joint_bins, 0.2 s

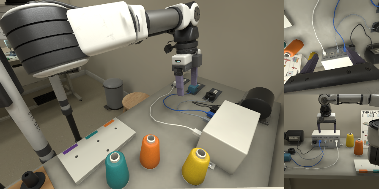R joints 79 111 -79 114 -81 91 -90, 675 -169 182, 14 -20 -97, 80 60 -1, 90. Torso joints 566. Base. Camera 435 -561 436, 16 81 -56, 98 -18 1

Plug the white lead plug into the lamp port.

done
